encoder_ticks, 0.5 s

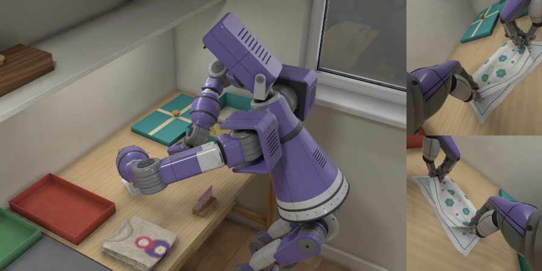R joints 115 16 -123 113 39 -78 124, 453 -10 34, 0 0 -100, 99 -16 0, 0, tips 15 39 124, 21 51 126, 4 51 126, -12 47 121. L joints 100 46 -97 88 85 -34 -11, 559 138 33, 0 0 -100, -63 78 0, 0, tips 15 -38 125, 22 -49 125, 3 -45 125, -13 -47 122. Torso joints 421. Base. Camera -427 1374 1281, 40 -73 -55, -88 -48 0
3359,2226,645,3337,2489,1159,3462,0,15,39,124,21,51,126,4,51,126,-12,47,121,3182,2571,945,3047,3016,1664,1926,0,15,-38,125,22,-49,125,3,-45,125,-13,-47,122,421,0,0,2048

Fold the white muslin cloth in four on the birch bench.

3345,2220,636,3327,2468,1157,3472,0,19,71,108,19,31,117,5,40,120,-12,47,121,3165,2572,946,3040,3014,1687,1914,0,19,-73,107,18,-29,116,6,-37,120,-13,-47,122,421,0,0,2048
